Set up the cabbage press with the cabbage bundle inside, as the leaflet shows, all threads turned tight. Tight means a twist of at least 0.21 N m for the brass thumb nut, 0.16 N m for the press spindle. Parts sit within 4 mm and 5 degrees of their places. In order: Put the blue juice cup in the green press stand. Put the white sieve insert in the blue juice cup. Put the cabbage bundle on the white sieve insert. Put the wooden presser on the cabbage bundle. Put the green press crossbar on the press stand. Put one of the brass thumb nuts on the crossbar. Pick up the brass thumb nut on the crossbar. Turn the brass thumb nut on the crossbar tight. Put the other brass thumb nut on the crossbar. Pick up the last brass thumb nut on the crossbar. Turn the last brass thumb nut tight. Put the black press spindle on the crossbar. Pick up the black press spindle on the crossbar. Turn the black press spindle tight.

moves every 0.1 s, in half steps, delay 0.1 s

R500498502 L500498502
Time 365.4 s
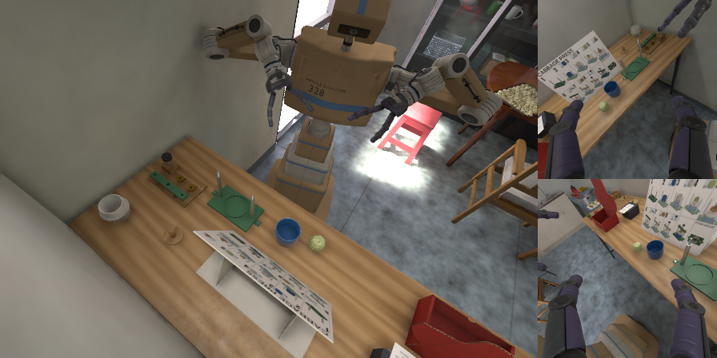C554 R531642427541559431409533475126t500426646i500574647e459621497 L589634409425558467479526594126t500575646i500426647e687618427

R501494504 L501494504
R501486504e501496494 L501486504e495494497
R501474504e503486491 L501474504e493484495
R500464502e503474491 L500464502e493474495
R502456502e503466493 L500454502e493466495
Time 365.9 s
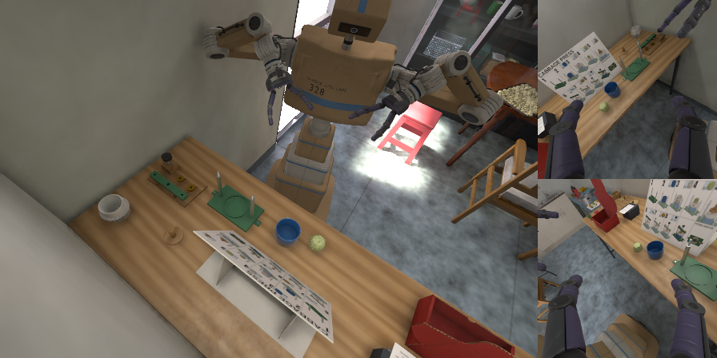C554 R531639427541559431409534475126t500426646i500574647e459619496 L589632410425558467479526594126t500575646i500426647e687616427

R502446502e505460493 L501446504e491458497
R501444504e505458495 L501446504e491458497
R501450504e503462495 L501452504e493462497
R500456502e501464496 L500456502e496464499
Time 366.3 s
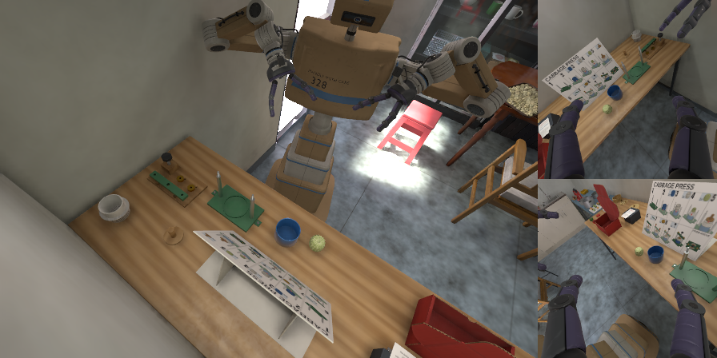C554 R531629427541559431409534475126t500426646i500574647e460611495 L589621410425558467479526594126t500575646i500426647e686607426

R500458502e501464496 L500456502e498462498
R500456502e501462496 L500454502e498460498
R501452504e501460496 L500452502e496458499
R501452504e502460498 L500454502e498460498
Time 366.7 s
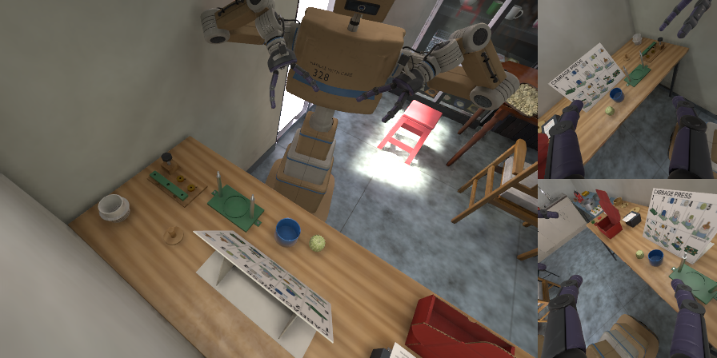C554 R531620427541559431409533475126t500426646i500574647e460603495 L589613410425558467479526594126t500575646i500426647e685599426

R503456504e502462498 L501456504e496464499
R502458502e501466496 L501458504e495466497
R500458502e501464496 L501458504e497464496
R500456502e502462498 L500456502e498462498
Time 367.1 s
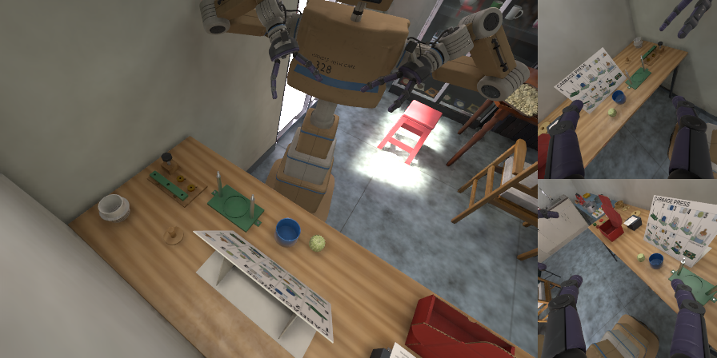C554 R531611427541559431409534475126t500426646i500574647e461595494 L589604409425558467479526594126t500575646i500426647e685591426

R501460504e502464498 L500458502e498464498
R501460504e501466496 L501460504e497466496
R500454502e501462496 L501454504e497460496
R500450502e501458496 L501452504e498458498
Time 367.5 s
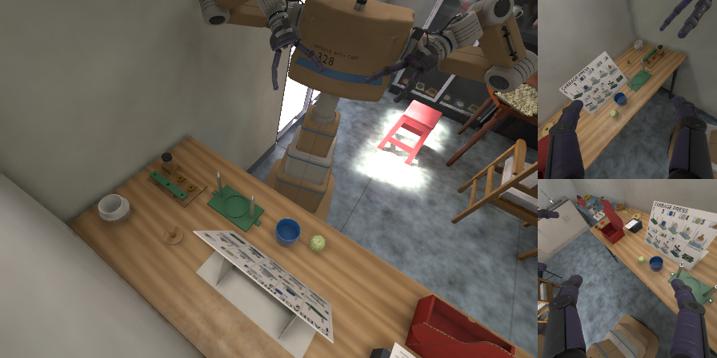C554 R531603427541559431409533475126t500426646i500574647e461587494 L589596409425558467479526594126t500575646i500426647e684583426

R503454504e501460496 L500454502e497460496
R503456504e501462496 L500458502e497462496
R500462502e499466496 L500462502e497466496
R500470502e499474496 L503470504e499474496
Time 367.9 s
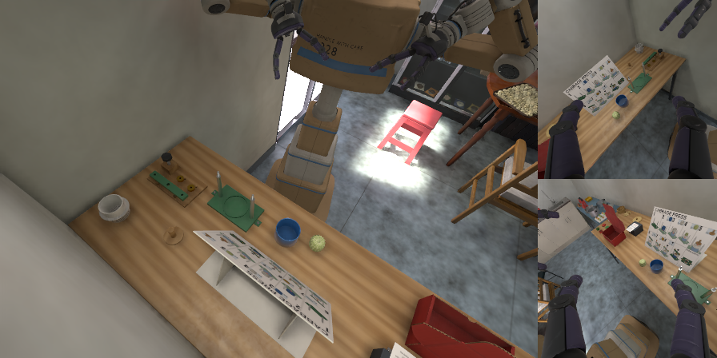C554 R531594427541559431409534475126t500426646i500574647e461578493 L589587409425558467479526594126t500575646i500426647e684574425

R501482504 L503480504
R501492504
hold
hold
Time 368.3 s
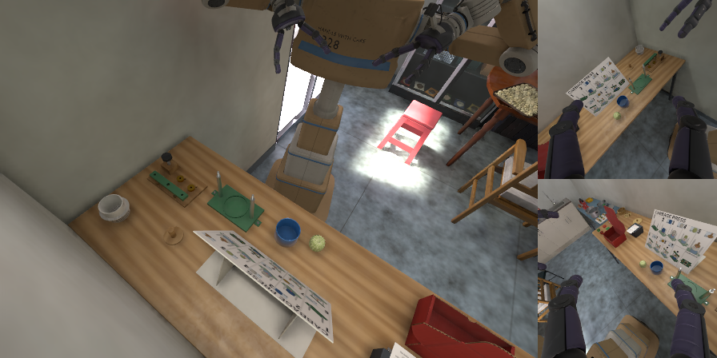C554 R531590427541559431409533475126t500426646i500574647e461574493 L590583409425558467479526594126t500575646i500426647e684570425

hold
hold
B502500500
B506500499
B511501497
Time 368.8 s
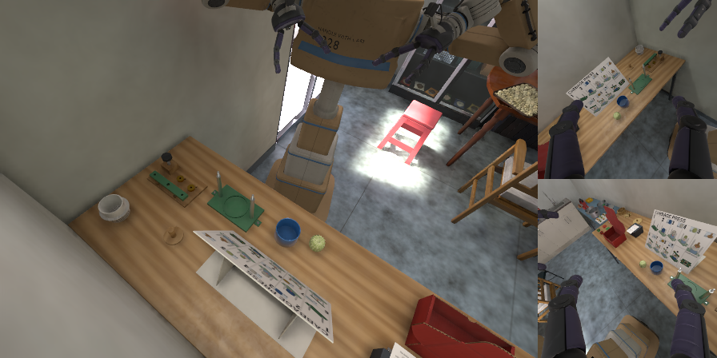C554 R531590427541559431409533475126t500426646i500574647e461574493 L589583409425558467479526594126t500575646i500426647e684570425

B517501496
B522502496
B526502495
L500498502 B530502494
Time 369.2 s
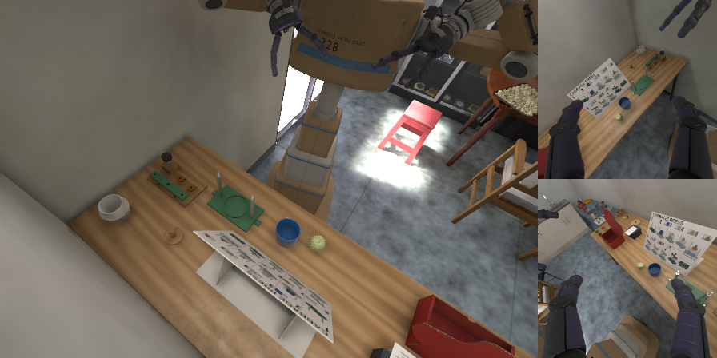C554 R528590421541559430409534476126t500426646i500574647e459574488 L587583403425558468480526594126t500575646i500426647e681570418

B534502493
B537502492
B540503491
B543503491
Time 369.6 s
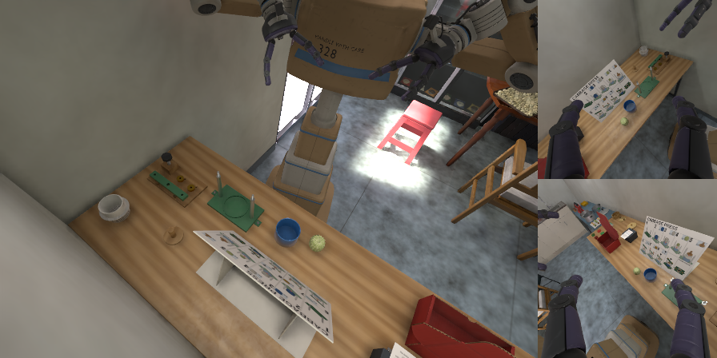C554 R523590409539559429409533477126t500426646i500574647e455574477 L581583390425558469482526595126t500575646i500426647e676570403

B545503491
B546503491
B547503490
B547503490
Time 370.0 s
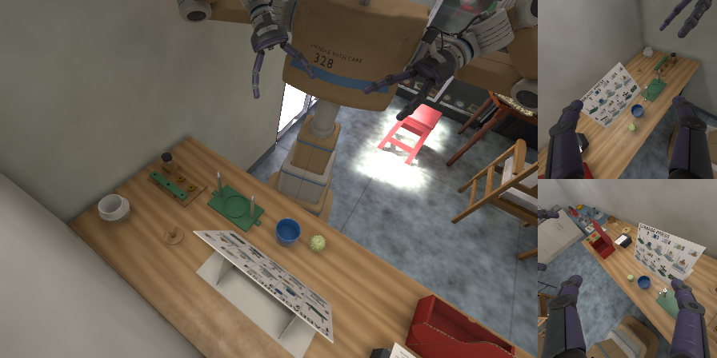C554 R516590393537559428408534480126t500426646i500574647e450574463 L573583372424558472484526595126t500575646i500426647e669570383

B546503491
B545503491
B544503491
B541502491
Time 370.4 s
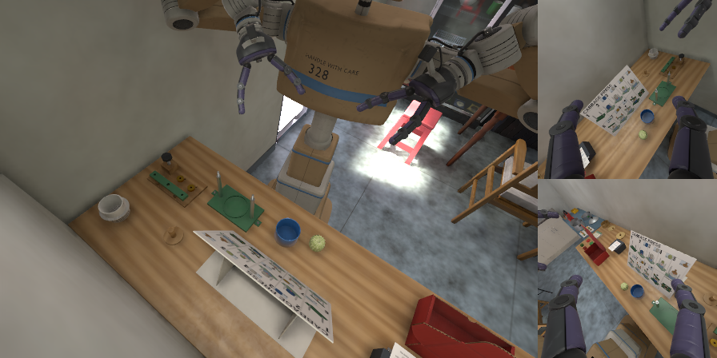C554 R508590376535559427407533482126t500426646i500574647e444574448 L565583354423558474487526596126t500575646i500426647e660570362

B539502492
B537502493
B533503493
B528502494
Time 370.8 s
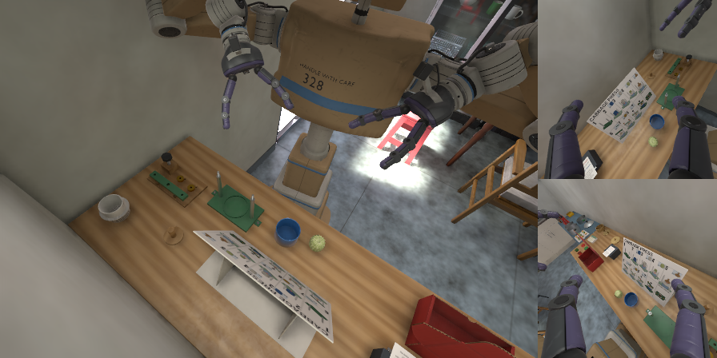C554 R500590362534559427407533484126t500426646i500574647e438574436 L557583339422558475489526596126t500575646i500426647e652570345

B524502495
B520501496
B515501497
B510501498
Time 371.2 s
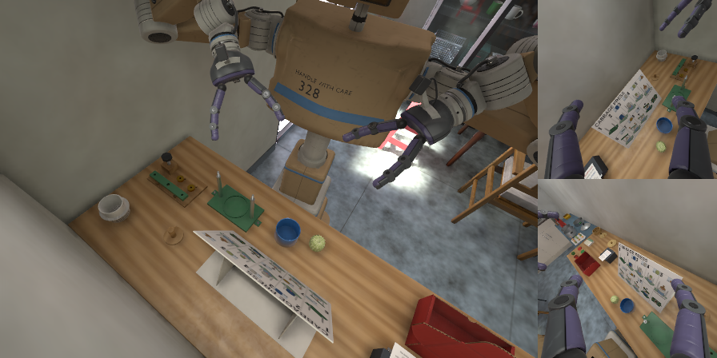C554 R496590353532559426407533486126t500426646i500574647e434574428 L552583329422558477491526596126t500575646i500426647e647570334

hold
hold
hold
hold
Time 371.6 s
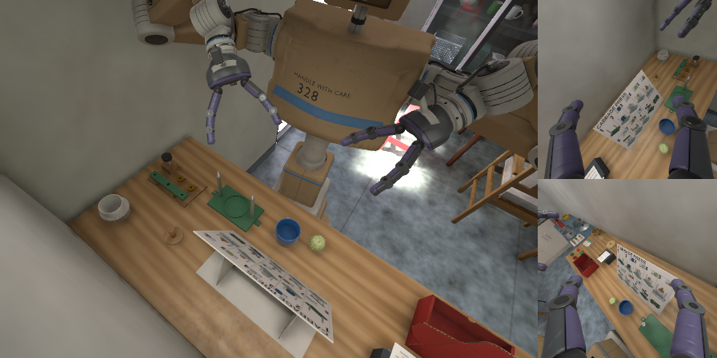C554 R494590351532559426407534486126t500426646i500574647e434574426 L550583327422558477491526596126t500575646i500426647e646570331

hold
R512526498t500504500i500496500e498504502
R524554498502498502500t500512500i500488500e497504505
R535576494506494501500e501508496
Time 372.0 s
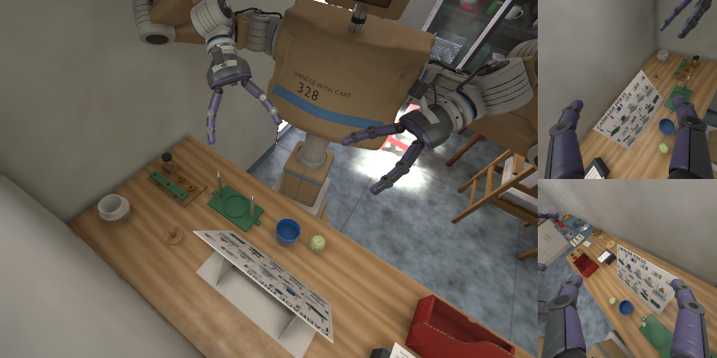C554 R495592351532559426407533486126t500427646i500573647e434574426 L550583327422558477491526596126t500575646i500426647e646570331

R543588489510492500500t500502501i500496501e509516478
R548592482512490500500t500511502i500482503e514534461
R549594478514488500500t500500499i500498499e517546455
R551598477516484499500e522556452
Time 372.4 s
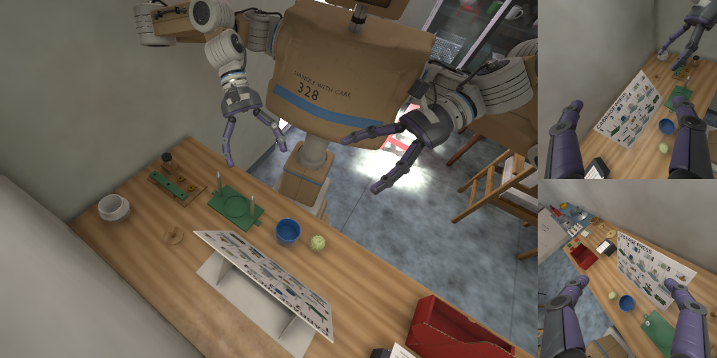C554 R503610348535564432407534484108t500437648i500561648e435577422 L550583327422558477491526596126t500575646i500426647e646570331

R551594479518484499500t500498499i500501499
R552592485516484499500t500500499i500504499
R555596489516482501500t500501500
R556596497513484508500
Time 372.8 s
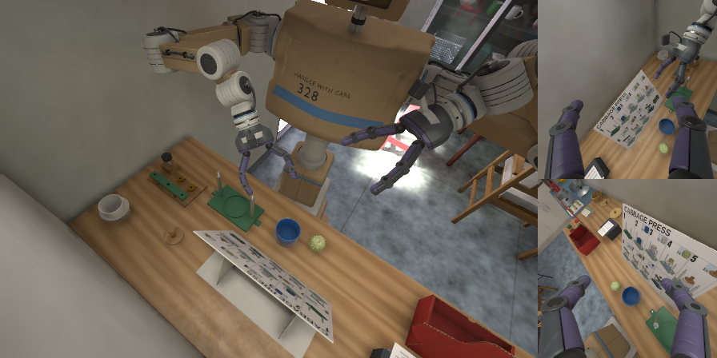C554 R514630344542572445409536478103t500438646i500558647e441588412 L550583327422558477491526596126t500575646i500426647e646570331

R556594505508486513500
R555596515503488520500
R551596524500492526500
R546598533497496531500
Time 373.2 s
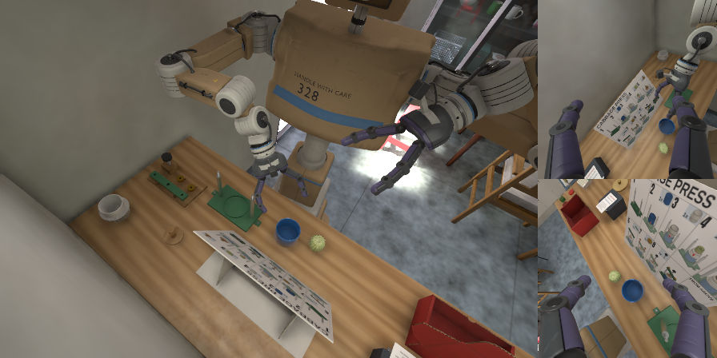C554 R525651344541579455409531471106t500438646i500561647e450597403 L551583327422558477491526596126t500575646i500426647e646570331

R540598534495498531500
R532600533495498529500
R523600527494500525500
R514596520497500521500
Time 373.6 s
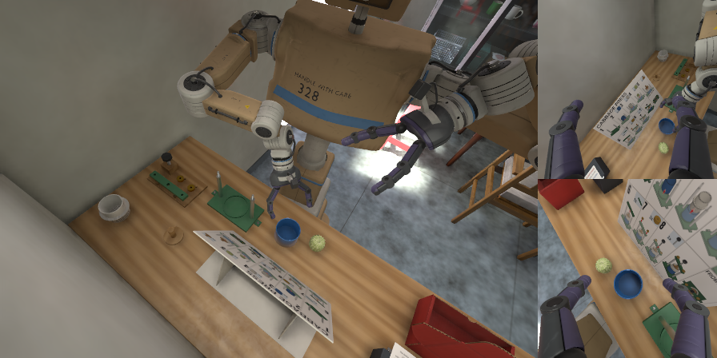C554 R533672350525585454406510468106t500438646i500561647e464605395 L551583327422558477491526596126t500575646i500426647e646570331

R506582513498500512500
R499560508
R499542506
R499522504500500500500
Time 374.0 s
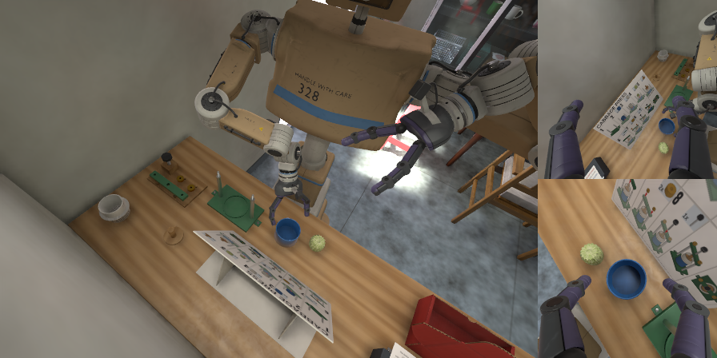C554 R535690352516587453405500468106t500438646i500561647e471615395 L551583327422558477491526596126t500575646i500426647e646570331

hold
hold
R498496502
hold
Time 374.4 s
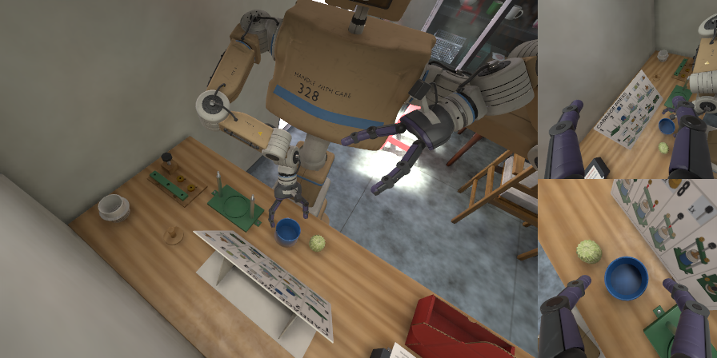C554 R535693352516587453405500468106t500438646i500561647e472616395 L551583327422558477491526596126t500575646i500426647e646570331

hold
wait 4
R499494506
hold
hold
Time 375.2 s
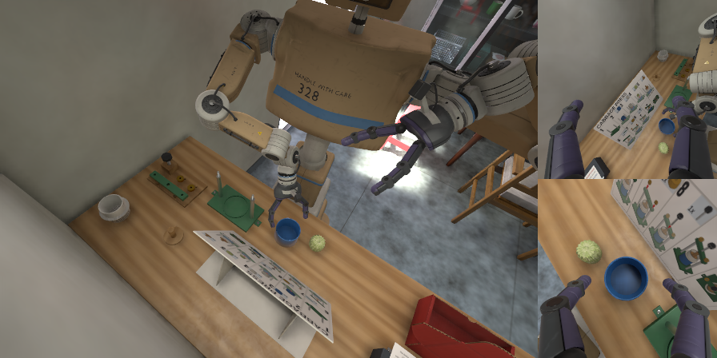C554 R535693352516587453405500468106t500438646i500561647e471616395 L551583327422558477491526596126t500575646i500426647e646570331

hold
R501512504
R501530504
R501542504500498500500
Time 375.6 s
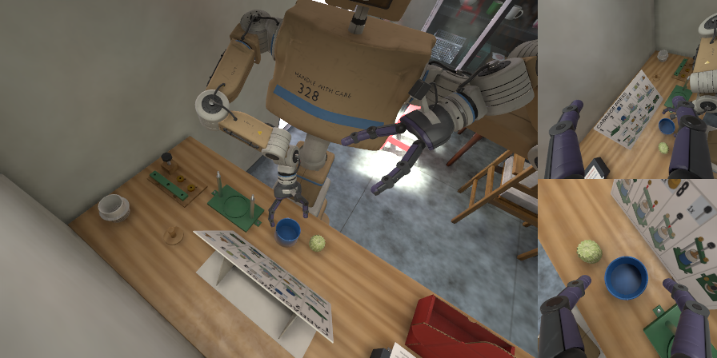C554 R535693352516587453405500468106t500438646i500561647e471617396 L551583327422558477491526596126t500575646i500426647e646570331

R499546504
R499544504
R498540502
R500530502
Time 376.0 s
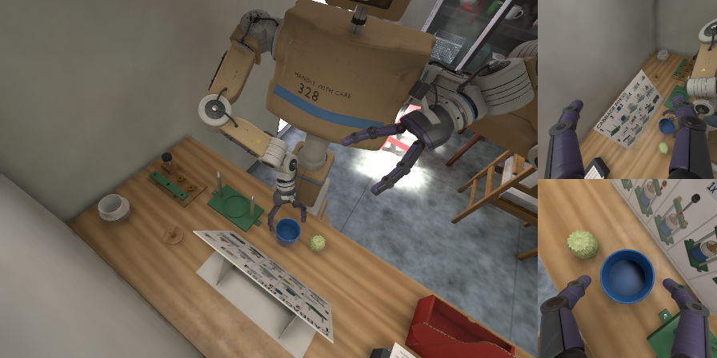C554 R535703353516587453405500467106t500438646i500561647e472621397 L551583327422558477491526596126t500575646i500426647e646570331

R499522504
R499510504
hold
hold
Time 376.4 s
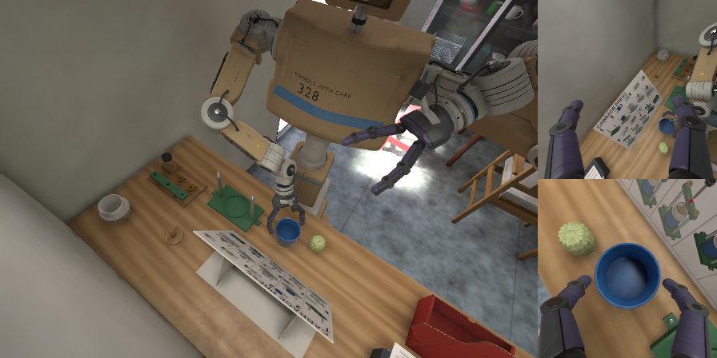C554 R535708353516587453406500467106t500438646i500561647e473624398 L551583327422558477491526596126t500575646i500426647e646570331

hold
Rt500513500i500488500
hold
Ri500488500
Rt500504500i500495500
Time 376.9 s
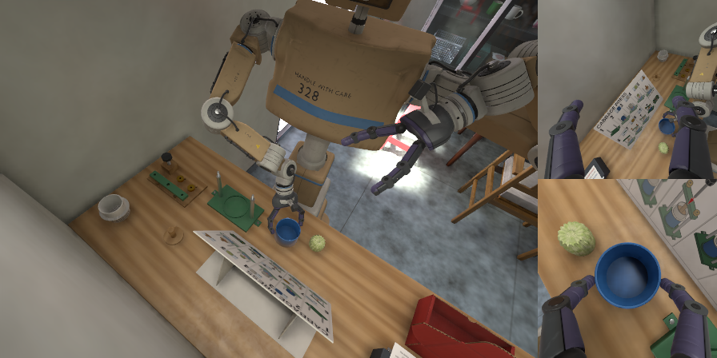C554 R535708353516587453406500467088t500448646i500553647e473624399 L551583327422558477491526596126t500575646i500426647e646570331

Rt500494500
Rt500499501i500488500
Rt500506501i500481499
Rt500515500i500477498
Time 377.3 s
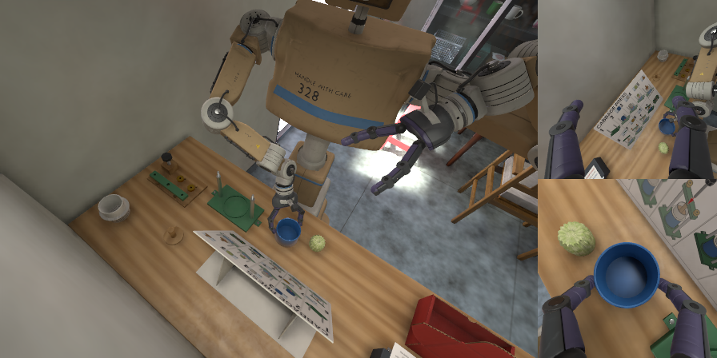C554 R535708353516587453405500467085t500446646i500548647e473624399 L551583327422558477491526596126t500575646i500426647e646570331

Rt500518499i500478497
Ri500478497
hold
Rt500516499
Rt500515500i500479498
R498480502500502500500t500513500i500481498
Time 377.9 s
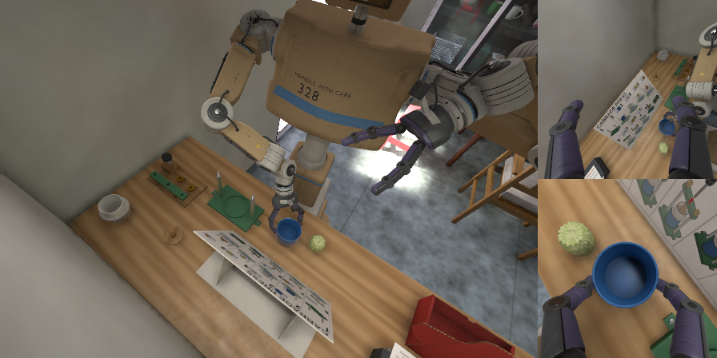C554 R535708353516587453405500467080t500448646i500545647e473624399 L551583327422558477491526596126t500575646i500426647e646570331

R496454501500504500500t500512500i500483498
R477434496500508500500
R447428487500514500500t500511500i500484499
R422432481502518500500
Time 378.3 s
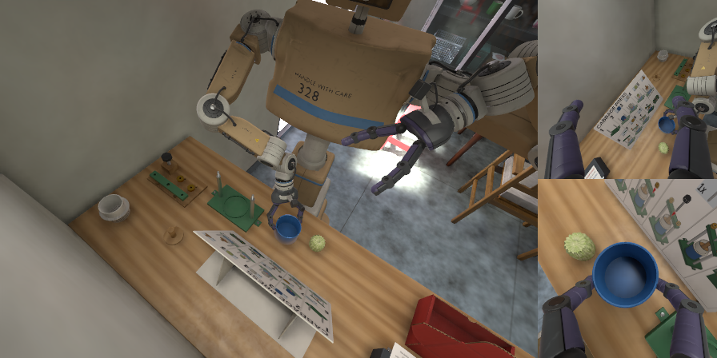C554 R532699352515587453404500471081t500448646i500545647e471620398 L551583327422558477491526596126t500575646i500426647e646570331

R408434481502518500500
R406438485502518500500t500512500
R403436492502520500500i500482498
R405436500504522499500
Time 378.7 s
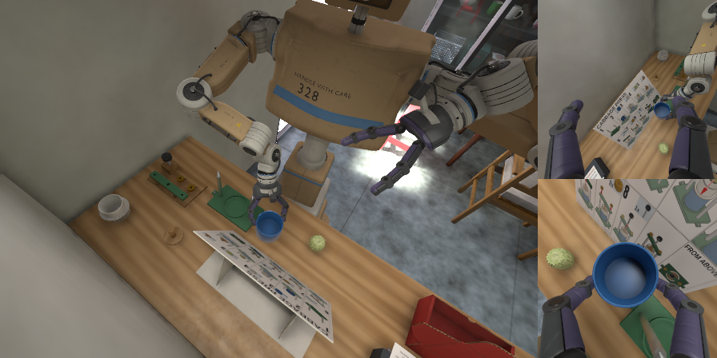C554 R514686348509587452401501484081t500448646i500545647e459611400 L551583327422558477491526596126t500575646i500426647e646570331

R406436508504524501500t500513500
R408434518502528502500
R416434530502530502500t500512500e463432522
R429438546502536502500e474416513
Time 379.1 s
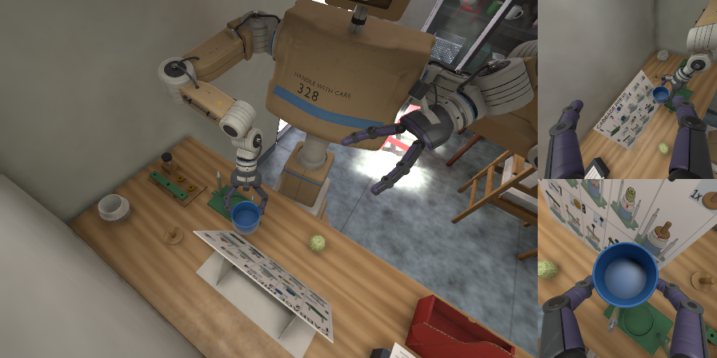C554 R495674350501588452400502501081t500448646i500545647e449601405 L551583327422558477491526596126t500575646i500426647e646570331

R447450558500538502500e492412499
R465466567500540502500e512420488
R482484574500540502500e536426472
R497506576500540502500e565440451
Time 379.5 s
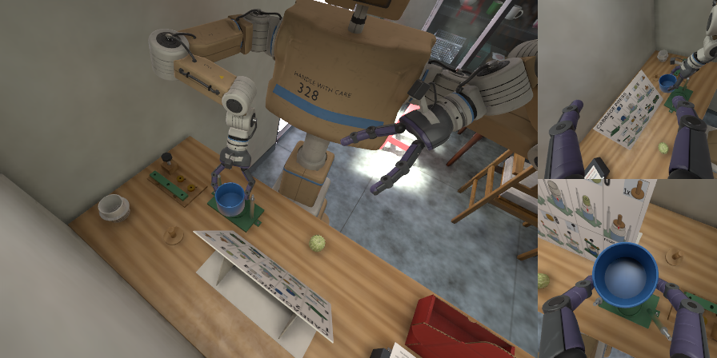C554 R484665361488588453404501527081t500448646i500545647e446584407 L550583327422558477491526596126t500575646i500426647e646570331

R509532578500542502500e603460428
R516556572500540502500e630488419
R519578564499534504500e645520423
R516586546500526502500e619554446
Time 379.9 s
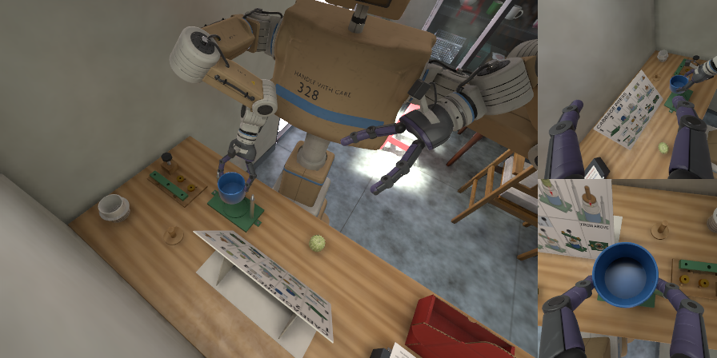C554 R486674376475587458415501552081t500448646i500545647e464576394 L551583327422558477491526596126t500575646i500426647e646570331

R511584529500518502500e569568474 Le498502500
R503572518500512500500
R500552510500506500500
R499528504
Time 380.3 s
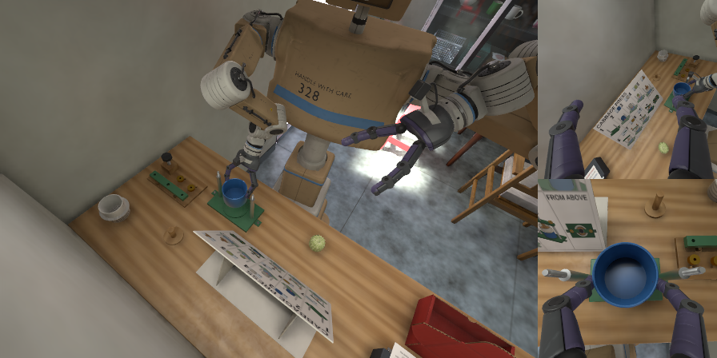C554 R488690381469587461422501562081t500448646i500545647e482589386 L551583327422558477491526596126t500575646i500426647e646570331

R501512504
hold
hold
hold
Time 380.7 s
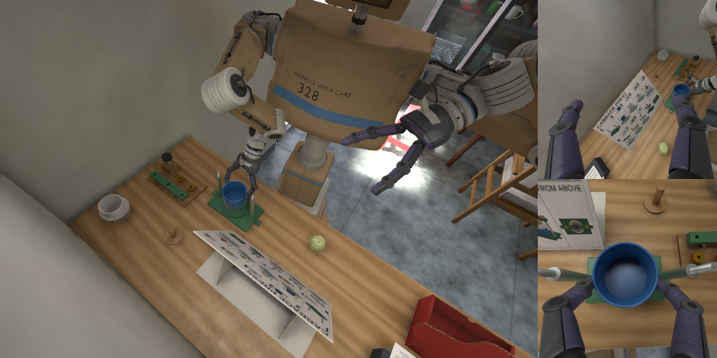C554 R488693381469587461422500562081t500448646i500545647e482593386 L551583327422558477491526596126t500575646i500426647e646570331

hold
R503518504498500502500
R505538505497500505500
R505548505
R501544504e493544509
